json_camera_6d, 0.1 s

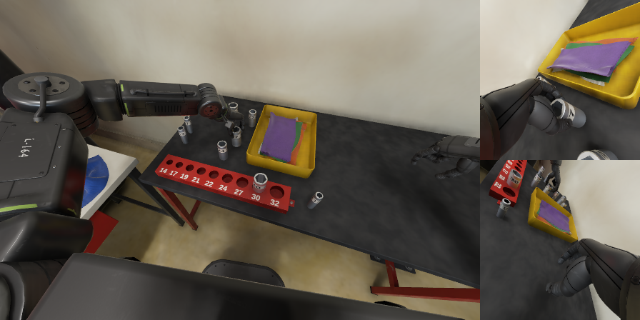R 466 20 397, 11 54 83, -61 -63 49, 25, tips 12 13 105, 13 66 105, 5 37 62, -8 34 56, -18 33 50. L -15 -106 623, 0 62 79, -68 58 -45, 30, tips 13 -20 104, 20 -61 105, 6 -63 105, -8 -35 48, -18 -35 43. Base. Head 8 52. Camera 504, 0 -61 -79
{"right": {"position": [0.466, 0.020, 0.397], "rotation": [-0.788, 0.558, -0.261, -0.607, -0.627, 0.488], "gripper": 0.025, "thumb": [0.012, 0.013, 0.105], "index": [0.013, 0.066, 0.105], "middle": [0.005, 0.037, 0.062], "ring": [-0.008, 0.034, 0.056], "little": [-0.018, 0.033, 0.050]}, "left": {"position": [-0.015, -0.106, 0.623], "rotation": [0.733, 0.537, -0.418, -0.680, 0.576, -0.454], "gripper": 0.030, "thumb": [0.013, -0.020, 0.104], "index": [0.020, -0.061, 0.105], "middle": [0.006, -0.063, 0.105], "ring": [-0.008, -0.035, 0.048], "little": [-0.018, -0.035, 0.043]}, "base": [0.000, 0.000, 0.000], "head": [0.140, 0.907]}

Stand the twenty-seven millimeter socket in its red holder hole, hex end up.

{"right": {"position": [0.466, 0.020, 0.397], "rotation": [-0.788, 0.559, -0.260, -0.607, -0.628, 0.488], "gripper": 0.025, "thumb": [0.012, 0.014, 0.105], "index": [0.013, 0.065, 0.105], "middle": [0.005, 0.037, 0.062], "ring": [-0.008, 0.034, 0.055], "little": [-0.018, 0.033, 0.050]}, "left": {"position": [-0.015, -0.128, 0.594], "rotation": [0.734, 0.537, -0.417, -0.680, 0.576, -0.454], "gripper": 0.015, "thumb": [0.016, -0.054, 0.089], "index": [0.017, -0.043, 0.100], "middle": [0.005, -0.044, 0.098], "ring": [-0.009, -0.035, 0.047], "little": [-0.018, -0.035, 0.043]}, "base": [0.000, 0.000, 0.000], "head": [0.141, 0.907]}
